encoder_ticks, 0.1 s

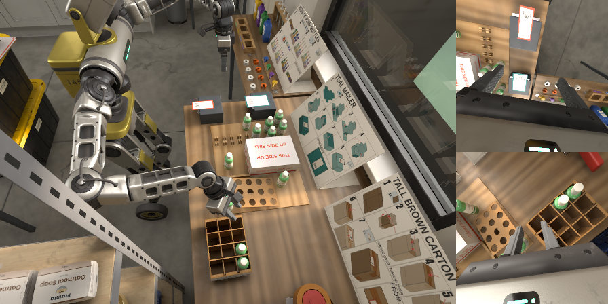R joints 47 86 -57 101 -117 60 47, 460 -511 156, 45 -22 -87, -43 -90 0, 37. L joints 104 28 -90 92 -77 96 -116, 455 97 294, 0 0 -100, 0 100 0, 110. Torso joints 446. Base. Camera 388 -794 948, 7 54 -84, 100 -7 4
2584,3023,1405,3194,721,2726,2588,37,3233,2369,1024,3092,1169,3144,731,110,446,0,0,2048

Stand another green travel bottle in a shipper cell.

2634,2981,1394,3250,741,2840,2620,39,3234,2369,1024,3091,1169,3144,731,110,446,0,0,2048
